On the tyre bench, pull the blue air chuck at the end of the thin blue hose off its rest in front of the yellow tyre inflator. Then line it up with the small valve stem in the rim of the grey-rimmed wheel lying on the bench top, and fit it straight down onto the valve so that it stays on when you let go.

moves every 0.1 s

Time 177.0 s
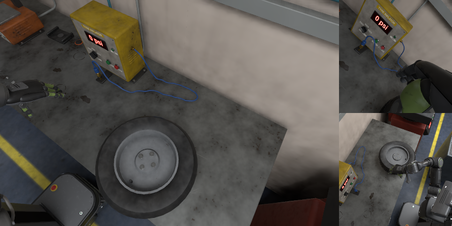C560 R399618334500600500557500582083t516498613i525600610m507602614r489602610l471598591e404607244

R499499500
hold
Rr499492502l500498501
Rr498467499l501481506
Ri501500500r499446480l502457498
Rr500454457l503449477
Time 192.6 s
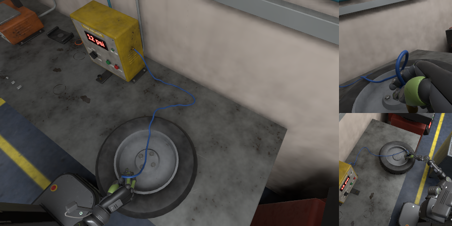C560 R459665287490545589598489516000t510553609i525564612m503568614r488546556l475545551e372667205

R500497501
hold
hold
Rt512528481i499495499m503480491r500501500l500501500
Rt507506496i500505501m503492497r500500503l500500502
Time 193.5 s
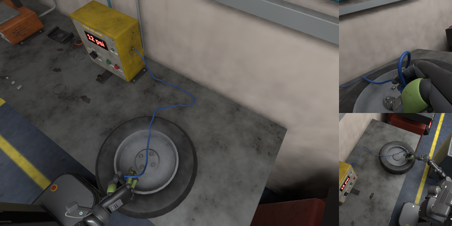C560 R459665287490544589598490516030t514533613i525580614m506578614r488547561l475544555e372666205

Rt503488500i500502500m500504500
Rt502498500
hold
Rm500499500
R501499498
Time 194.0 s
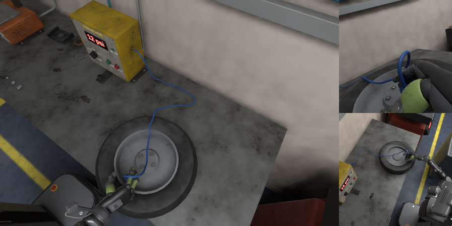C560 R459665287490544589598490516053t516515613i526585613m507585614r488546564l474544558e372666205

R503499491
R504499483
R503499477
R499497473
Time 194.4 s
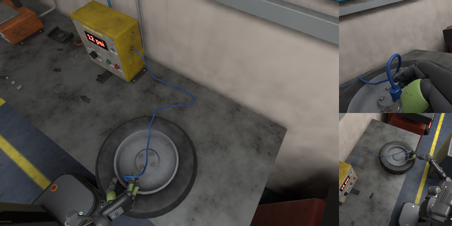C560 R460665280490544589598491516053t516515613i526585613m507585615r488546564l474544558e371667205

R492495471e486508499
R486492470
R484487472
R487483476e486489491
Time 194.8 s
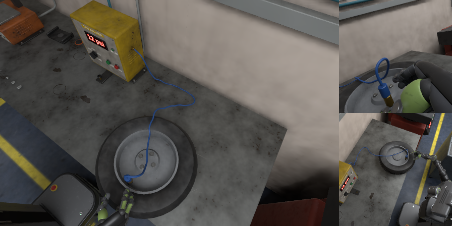C560 R456661267490544589598490515053t516515613i526585613m507585615r488546564l474544558e364669204

R492480480
R496480484
R497483488
R498489493
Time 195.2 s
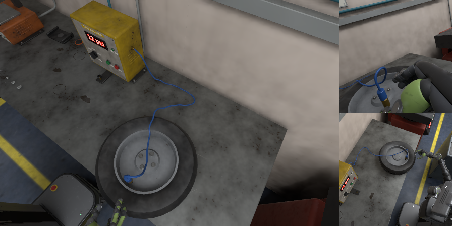C560 R453653259490544589598490516053t516515613i526585613m507585615r488546564l474544558e361665201

R499495497
hold
hold
hold
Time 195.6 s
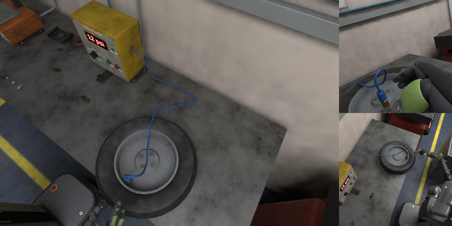C560 R453652258490544589598490516053t516515613i526585613m507585615r488546564l474544558e362665201

hold
hold
hold
hold
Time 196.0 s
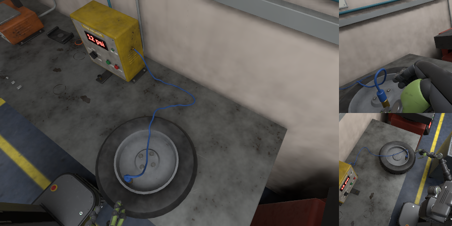C560 R453652258490544589598490516053t516515613i526585613m507585615r488546564l474544558e362665201

hold
hold
hold
hold
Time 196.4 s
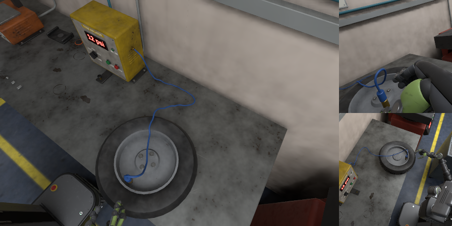C560 R453652258490544589598490516053t516515613i526585613m507585615r488546564l474544558e362665201

done
